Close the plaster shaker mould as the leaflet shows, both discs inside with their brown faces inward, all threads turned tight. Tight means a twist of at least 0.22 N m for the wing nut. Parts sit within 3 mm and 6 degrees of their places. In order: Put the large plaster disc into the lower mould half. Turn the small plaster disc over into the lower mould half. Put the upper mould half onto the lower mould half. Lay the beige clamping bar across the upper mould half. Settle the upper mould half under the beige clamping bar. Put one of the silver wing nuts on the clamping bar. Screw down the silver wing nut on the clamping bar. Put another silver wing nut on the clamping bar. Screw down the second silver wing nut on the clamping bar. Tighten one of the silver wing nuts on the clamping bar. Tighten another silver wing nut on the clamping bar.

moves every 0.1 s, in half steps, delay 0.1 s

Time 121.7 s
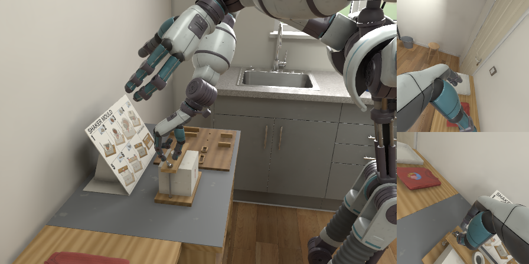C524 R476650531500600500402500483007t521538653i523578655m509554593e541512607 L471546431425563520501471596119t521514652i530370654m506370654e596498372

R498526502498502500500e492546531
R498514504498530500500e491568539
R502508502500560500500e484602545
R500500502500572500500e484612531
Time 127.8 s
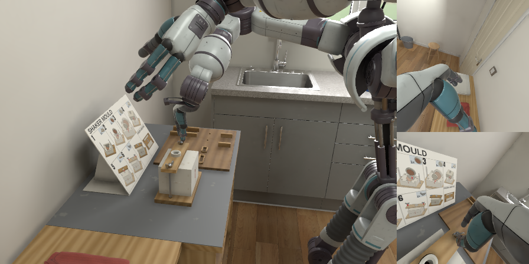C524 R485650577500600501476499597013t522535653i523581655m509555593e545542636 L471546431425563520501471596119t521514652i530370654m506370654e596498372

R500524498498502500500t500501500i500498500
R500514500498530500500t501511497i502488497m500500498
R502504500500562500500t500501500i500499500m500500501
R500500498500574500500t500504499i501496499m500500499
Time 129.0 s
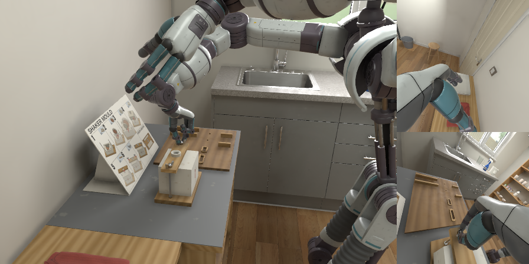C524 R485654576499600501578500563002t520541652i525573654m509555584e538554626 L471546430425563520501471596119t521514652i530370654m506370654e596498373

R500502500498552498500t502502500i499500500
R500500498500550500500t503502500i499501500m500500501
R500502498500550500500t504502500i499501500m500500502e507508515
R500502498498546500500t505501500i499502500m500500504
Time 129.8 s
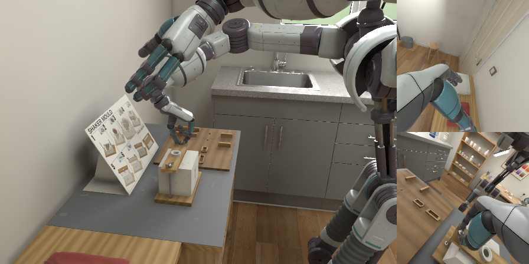C524 R486654576500600501600500495005t516539652i525574654m509555587e541560633 L471546431425563520501471596119t521514652i530370654m506370654e596498372

R498502498498532500500t507505500m500500497
R498500498500520500500i500498500m500500496
Rt508504500i500499500
Rt508503500i499500500
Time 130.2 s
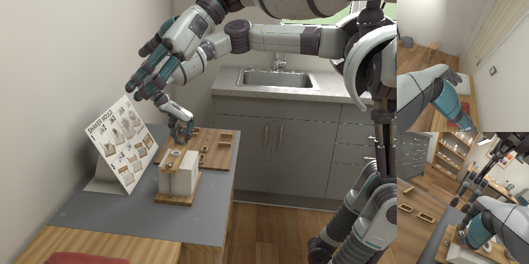C524 R485654577501600501597499474004t514540652i525574654m509555585e543562636 L471546431425563520501471596119t521514652i530370654m506370654e596498372

R498502498498502502500t508502500i499501500m500500501
Rt508501500m500500502
Ri498502500m500500503
R500500500500500500500m500500503
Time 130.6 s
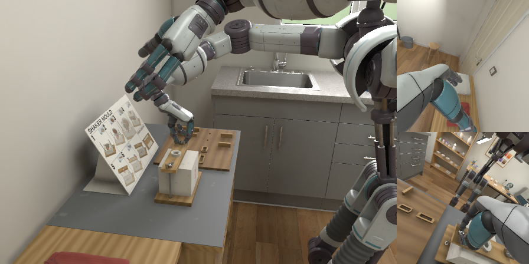C524 R485654576500600500596500473004t514540652i525574654m509555585e544562636 L471546431425563520501471596119t521514652i530370654m506370654e596498372

Rt508501501m500500503
hold
hold
R498502498500476500500m500500501
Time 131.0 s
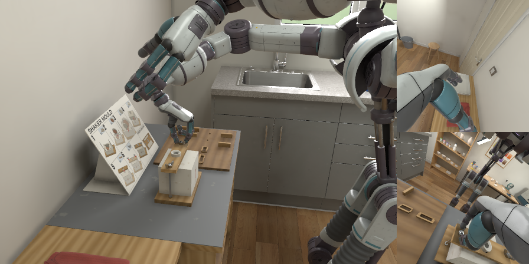C524 R485654577501600501597500474005t514539652i525574654m509554588e544562636 L471546430425563520501471596119t521514652i530370654m506370654e596498372

R498502496500448500500t508495502i498508502m500500501
R498498496500438500500t506479502i497523502m500500502
R500494498500438500500t504467501i497535501m500500503
R500486500502450500500t501470499i498529499
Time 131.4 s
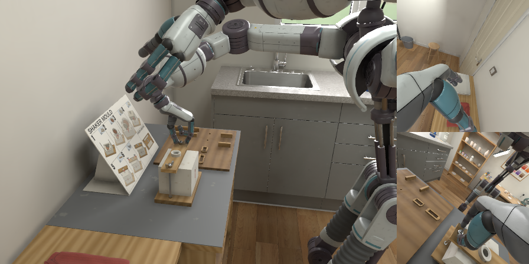C524 R485654576500600500600500505017t520532654i523584656m509554590e541561631 L471546430425563520500471596119t521514652i530370654m506370654e596498372

R502480500502466500500i500516498m500500502
R502470502500478500500t500493499
R504460502500484502500
R512444499501482508500e513448519
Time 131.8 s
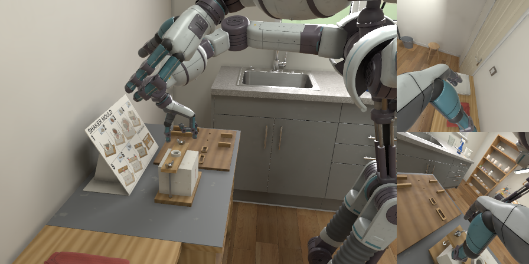C524 R486650576500600500594500533060t521503653i521613655m509554593e540557629 L471546430425563520501471596119t521514652i530370654m506370654e596498372

R528434498503476516500e522434532
R542432499504470524500e534430547
R554438500504466528500e540432551
R560444499506466531500
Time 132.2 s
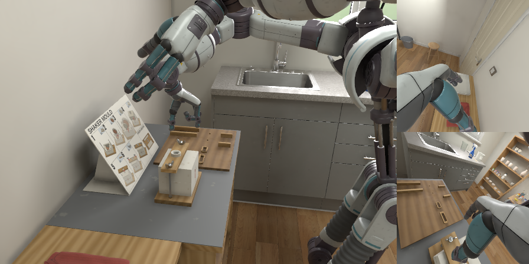C524 R490636576488599501587510549061t521502653i522613654m509554593e544544636 L470546430425563520501470596119t521514652i530370654m506370654e596498372

R560448499507468533500
R558452499511468533500
R558456501514470531500
R554458500514472529500
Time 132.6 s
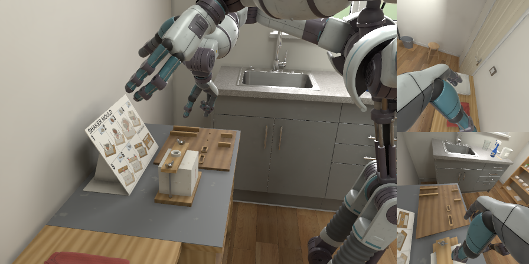C524 R502625576463593501566526570061t521503653i522613654m509554593e554531646 L471546431425563520501471596119t521514652i530370654m506370654e596498372

R550462498512476525500
R538470499511482519500
R524480500509488515500
R510492501
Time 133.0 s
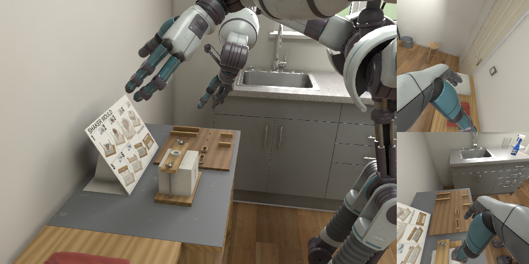C524 R512616576445584500546530583061t521503653i522613654m509554593e559523649 L471546430425563520501470596119t521514652i530370654m506370654e596498372

R502498500
hold
hold
hold
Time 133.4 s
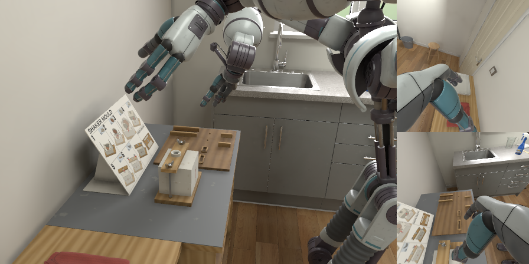C524 R513615576443582500543530585061t521503653i522613654m509554593e559522649 L470546430425563520501471596119t521514652i530370654m506370654e596498372

hold
hold
R500498500
hold
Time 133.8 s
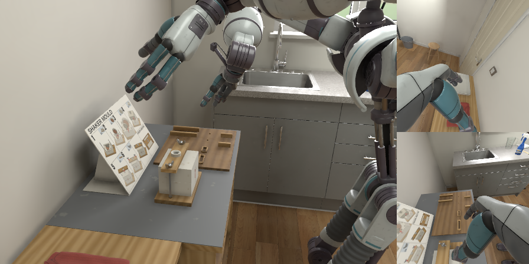C524 R513614576443582500543530585061t521503653i522613654m509554593e559522649 L471546431425563520501471596119t521514652i530370654m506370654e596498372

hold
hold
hold
hold
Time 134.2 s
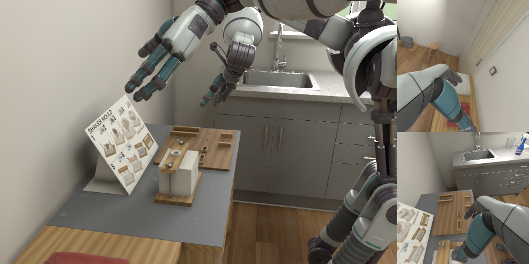C524 R513614576443582500544530585061t521503653i522613654m509554593e560521649 L471546431425563520501471596119t521514652i530370654m506370654e596498372

hold
hold
hold
hold
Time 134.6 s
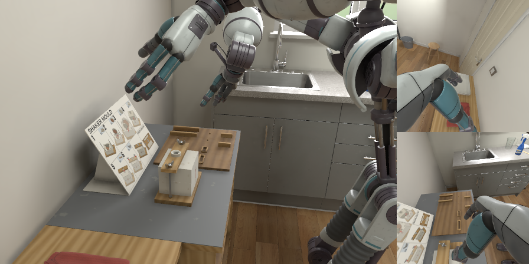C524 R513614576443582500544530585061t521503653i522613654m509554593e560521649 L471546431425563520501471596119t521514652i530370654m506370654e596498372

done
